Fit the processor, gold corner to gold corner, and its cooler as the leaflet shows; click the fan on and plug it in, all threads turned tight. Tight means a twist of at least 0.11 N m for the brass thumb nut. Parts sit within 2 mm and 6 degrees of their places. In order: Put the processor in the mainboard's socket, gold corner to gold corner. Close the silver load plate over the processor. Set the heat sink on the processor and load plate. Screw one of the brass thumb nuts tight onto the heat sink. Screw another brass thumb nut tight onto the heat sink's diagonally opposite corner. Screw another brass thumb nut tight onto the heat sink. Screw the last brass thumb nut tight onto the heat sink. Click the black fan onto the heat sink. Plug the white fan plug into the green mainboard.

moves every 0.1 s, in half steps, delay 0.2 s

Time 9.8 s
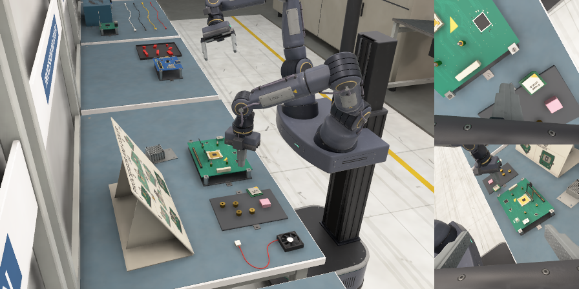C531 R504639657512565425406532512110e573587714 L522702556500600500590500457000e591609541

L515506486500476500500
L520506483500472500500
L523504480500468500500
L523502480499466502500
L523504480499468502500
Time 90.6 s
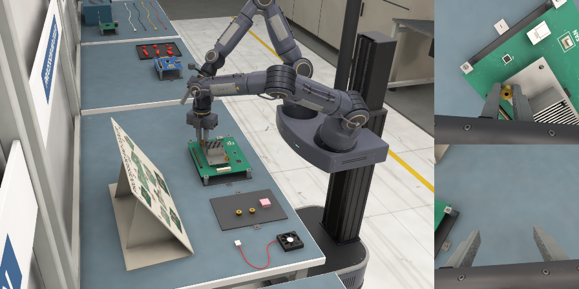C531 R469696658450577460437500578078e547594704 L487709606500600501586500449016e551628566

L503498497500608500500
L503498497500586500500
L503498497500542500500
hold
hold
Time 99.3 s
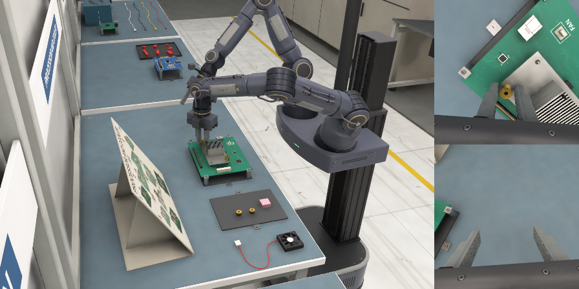C531 R469696658450577460437500578078e547594704 L487709605500600501589500455024e551628566

L503498500500390500500e501488517
L503498500500390500500
L503498500500390500500
L503498500500390500500
L503498500500388500500
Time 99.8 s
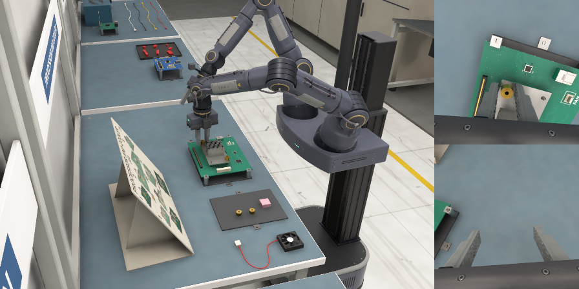C531 R469696658450577460437500578078e547594704 L487709605499600500584500555024e552623571

L501498498500390500500
L501498498500390500500
L503498500500392500500e501492520
L503498500500390500500
L501498498500388500500
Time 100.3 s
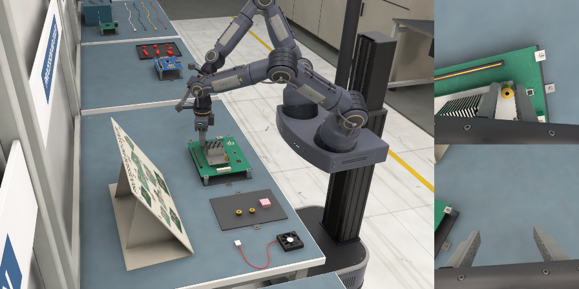C531 R469696658450577460437500578078e547594704 L487709605499600499495501600024e553618578

L503498500502390501500
L503498500502388501500
L503498500500390500500
L503498500500392500500
L503500500500390500500
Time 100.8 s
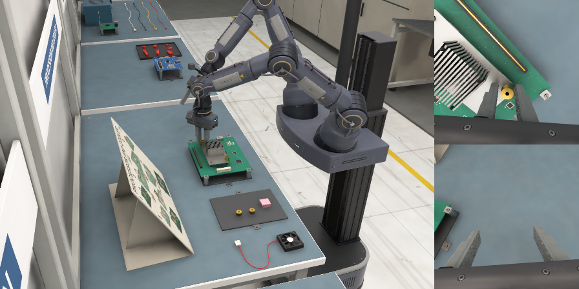C531 R469696658450577460437500578078e547594704 L487709605500600500411500545024e554615585

L503500500500390500500
L503498500500390500500e500498524
L501498498500398500500
L501498498500434500500
L503498500500476500500
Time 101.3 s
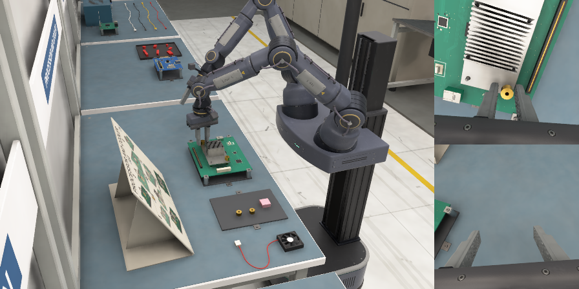C531 R469696658450577460437500578078e547594704 L487709606501600500416500446024e555613594

hold
L503498497500500500476
hold
hold
hold
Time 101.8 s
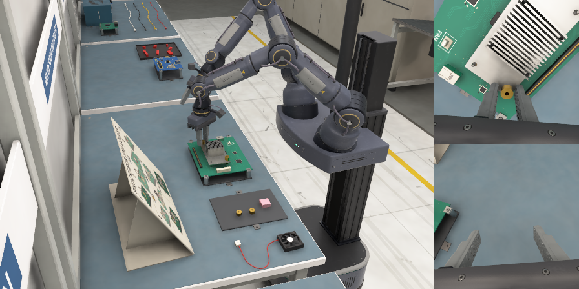C531 R469696658450577460437500578078e547594704 L487709605501600500435501424024e555613596

L503498500500508500500
L503500500500548500500
L503500500502590501500
L503500500502606501500
L503500500500610500500
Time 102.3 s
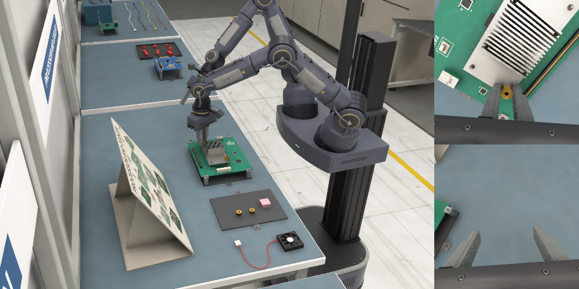C531 R469696658450577460437500578078e547594704 L487709605501600500424501435017e555613594

L503500500500608500500
L503500500500612500500
L503500500500612500500e495512463
L503500500500610500500
L503500500500608500500
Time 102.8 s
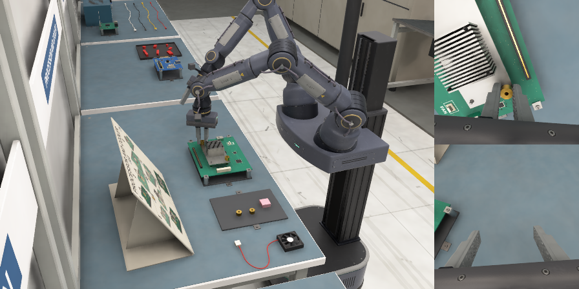C531 R469696658450577460437500578078e547594704 L487709605500600499405500532017e554615587

L504500498501610498500
L504500498501610498500
L504500498500612500500
L504500498500612500500
L504500498500612500500
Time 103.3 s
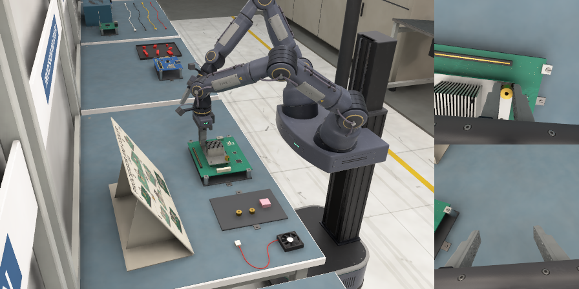C531 R469696658450577460437500578078e547594704 L486709606499600500479500598017e553618579

L504500498500612500500e494524471
L504500498500610500500
L504500498500610500500
L503500497500610500500
L503500497500610500500
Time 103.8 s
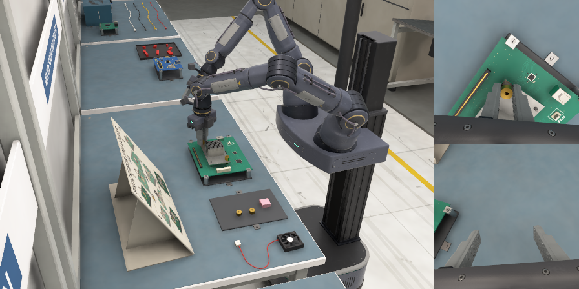C531 R469696658450577460437500578078e547594704 L487709606499600500575500566017e552623571

L503500497500610500500
L503500497500610500500
L503500497500610500500e493524481
L503500497500612500500
L503500497500610500500
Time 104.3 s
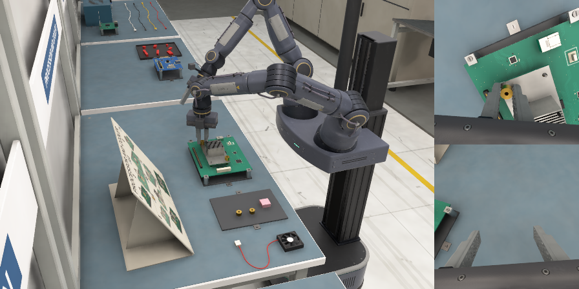C531 R469696658450577460437500578078e547594704 L487709606500600501595500469017e551627567

L503500497500610500500
L503500497500602500500e496524486
L503500497500562500500
L503500497500524500500
hold
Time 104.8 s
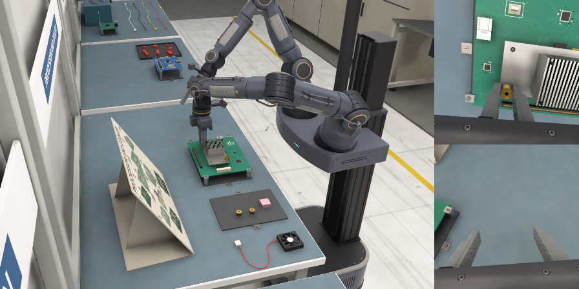C531 R469696658450577460437500578078e547594704 L487709606501600500523500403017e550633563

hold
L503500497500498500510
L503500497500498500507
hold
hold
L502498501502492501500
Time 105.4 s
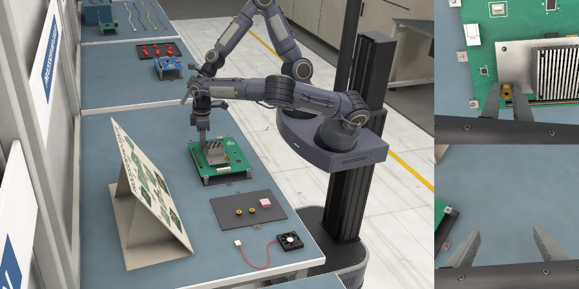C531 R469696658450577460437500578078e547594704 L487709606501600500512500401021e550634562

L502498501502452501500
L503498500500412500500
L502498501500394500500
L502498501500388500500
L503496500500390500500e502486513
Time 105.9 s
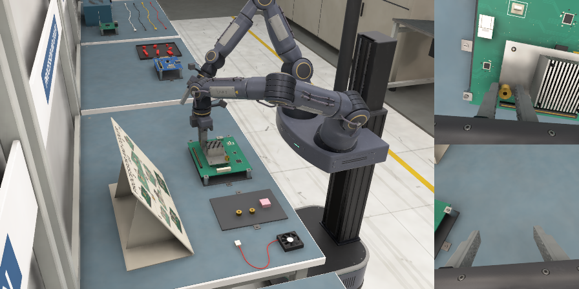C531 R469696658450577460437500578078e547594704 L487709605501600501545500411024e550632563

L503498500500390500500
L503498500500390500500
L502498501500388500500
L503498500500390500500
L501498498500390500500
